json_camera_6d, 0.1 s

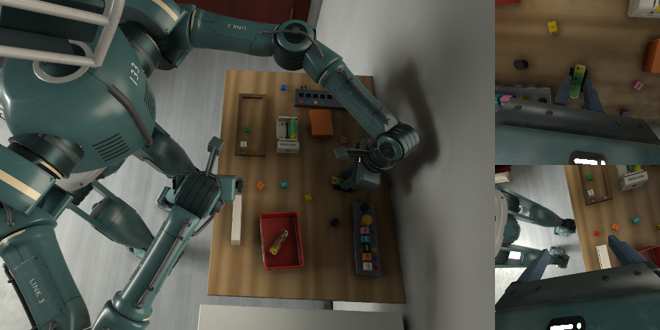R -78 36 781, 1 -7 100, 100 5 -1, 110. L 249 36 884, -23 39 89, 24 -87 44, 24. Base. Camera 841, 2 -44 -90
{"right": {"position": [-0.078, 0.036, 0.781], "rotation": [0.045, -0.997, -0.066, 0.999, 0.046, -0.011], "gripper": 0.110}, "left": {"position": [0.249, 0.036, 0.884], "rotation": [-0.943, -0.314, -0.109, 0.237, -0.867, 0.439], "gripper": 0.024}, "base": [0.000, 0.000, 0.000]}

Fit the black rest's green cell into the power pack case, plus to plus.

{"right": {"position": [-0.078, 0.036, 0.781], "rotation": [0.045, -0.997, -0.067, 0.999, 0.046, -0.011], "gripper": 0.110}, "left": {"position": [0.249, 0.041, 0.893], "rotation": [-0.944, -0.313, -0.108, 0.238, -0.866, 0.439], "gripper": 0.000}, "base": [0.000, 0.000, 0.000]}
